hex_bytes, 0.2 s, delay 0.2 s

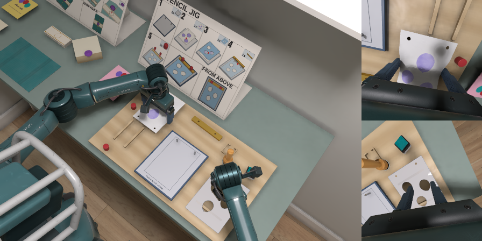R 188 1075 384, 18 98 12, 55 0 -83, 44. L -40 1124 706, 0 100 0, -78 0 63, 104. Base. Camera 1151, 3 86 51, 100 -4 0

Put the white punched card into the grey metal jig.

8008008008008008009AC7FF7FF788800800800105800800800
